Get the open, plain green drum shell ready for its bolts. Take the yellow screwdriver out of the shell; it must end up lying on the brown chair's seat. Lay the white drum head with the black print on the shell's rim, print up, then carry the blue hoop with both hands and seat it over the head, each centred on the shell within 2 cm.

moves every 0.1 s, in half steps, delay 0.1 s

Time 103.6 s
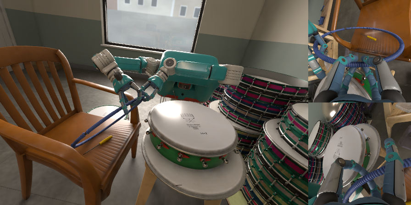C528 R488563363570560462447580528000t500495609i576500622m500507610r425500622e430549451 L491575400442568454441504581020t500514624i514500624m500480623r483500624e593537408

Rt500503498i508500496m500493495r491500495 Lt500494497i493500496m500506497r508500496
Rt500509493i507500496m500484486r492500496 Lt500487493i483500490m500517492r520500491
Rt500514489i502500499m500478479r498500499 Lt500481489i474500481m500526485r529500483
Rt500510492i497500502m500482484r506500503 Lt500481488i473500480m500526484r529500482
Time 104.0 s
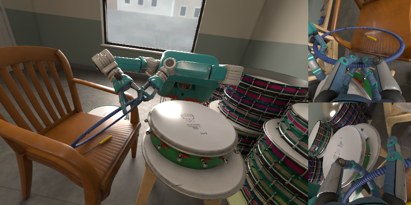C528 R488563363570560462447580528000t500497608i582500619m500506609r418500619e430549451 L491575400442568454441504581014t500511622i510500623m500483622r484500622e593537408

Rt500506495i494500503m500489491r506500503 Li475500481m500524485r527500483
Rt500501499i494500503m500495497r506500503 Li476500482
Rt500498501m500499500r506500503 Lt500484490m500522487
Rt500498501i500500499m500499500r499500500 Li477500483
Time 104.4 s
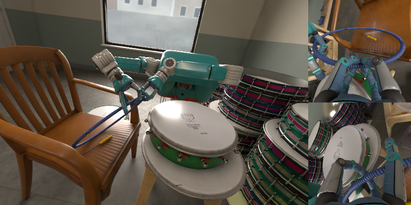C528 R488563364570560462447580528000t500496609i577500621m500506610r424500622e430549451 L491576400442568454441504581010t500509621i508500621m500486621r487500622e593537408

Ri504500498m500499499r495500497
Ri507500496r492500495
R498496500500502500500t500506495i507500496m500490491r492500495
R493496493502506496500t500511490i503500498m500482482r496500498
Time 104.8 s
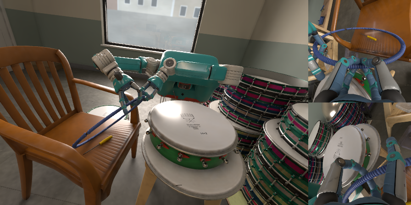C528 R488563363570560462447580528000t500495610i581500619m500507611r420500619e430549451 L491576400442568454441504581009t500509621i507500621m500486621r487500622e593537408

R488496485507508491500t500512488i498500501m500480479r501500501 L502496504498502500500
R482498478510514487500t500507494i494500503m500487488r506500503 L503498506
R477498473510518485500t500503497m500492494r506500503 L505498509496502500500m500522486
R471498471510522483500t500499500i494500503m500499499r506500503 L505498509494502501500
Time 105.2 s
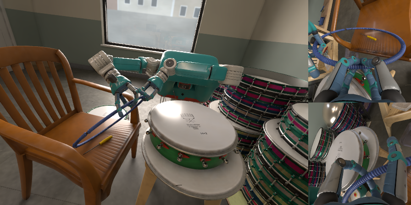C528 R485563360571557459456582537000t500497608i580500620m500505609r420500620e430550450 L491576400442567454442505581008t500508621i506500621m500487621r488500621e593537408

R469500470510524481500t500497501i495500502m500501500r505500502 L505498511494502503500
R465502472510526481500i501500500m500501500r499500500 L507500511494504503500
R463500476510526483500i506500497r494500497 L507502513492504503500
R460500477508526483500t500506496i509500496m500490492r491500496 L509502513492504503500
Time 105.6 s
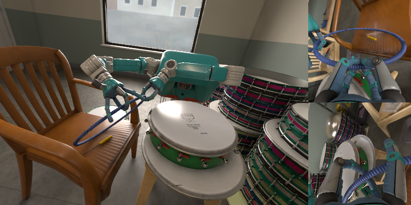C528 R478564353571550451475583549000t500494609i577500621m500507610r423500621e430552449 L492577401440564453443508582007t500508621i506500620m500488620r489500621e594537407

R456502481508526483500t500512491i505500497m500482484r495500497 L508502515490506503500
R454502483508528483500t500513489i499500500m500480481r501500500 L509502513490506503500
R455502487506528483500t500508494i494500503m500487489r506500503 L509504513492504503500
R453506489506526483500t500504497i494500503m500492494r506500503 L507504513492504503500
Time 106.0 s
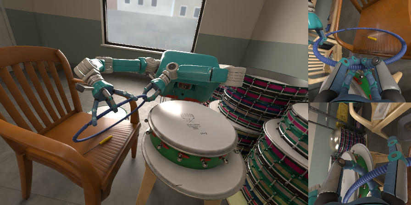C528 R469565348566544440497582557000t500497608i581500619m500505608r419500619e429553451 L494578404437560451446512583006t500508621i506500620m500488620r489500621e595538406

R453508491508526483500t500499500i494500503m500498499r506500503 L507504511491504505500
R451510492508526483500t500498501i495500502m500501500r505500502 L507504511491504505500
R452512495508526481500t500498501i502500499m500501500r498500499 L507504511494504503500
R452516497508526481500i507500497r493500497 L505502509494504503500t500488493i482500488m500517490r519500488
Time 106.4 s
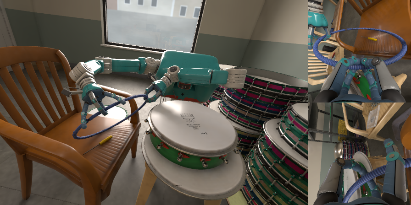C528 R458567346559539430520578560000t500495609i575500622m500506610r425500622e427555455 L495580406434555449448515584006t500508620i506500620m500488620r490500621e596539405

R454516497508524483500t500503498i510500495m500495496r490500495 L505500507494504501500t500486491i480500485m500519487r521500485
R462516498508520487500t500509493m500486488r493500497 L503500506t500485490i479500484m500520486r523500484
R472514499507514489500t500513488i501500499m500480480r499500499
R486506500t500510492i494500503m500484485r505500503
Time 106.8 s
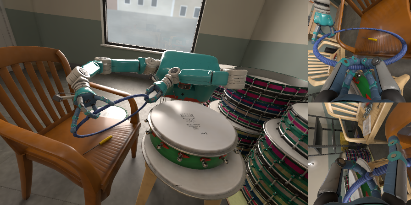C528 R449571344552537423539571559000t500496608i583500618m500505608r416500618e425556458 L496581406432553449450517585005t500507620i505500620m500489620r490500621e597540405

R496498502500502498500t500505496i494500503m500490492
R500496502t500501499i494500503m500496497r506500503
Rt500497502i494500503m500501501r505500503
R498498502500500500500i499500501r501500500
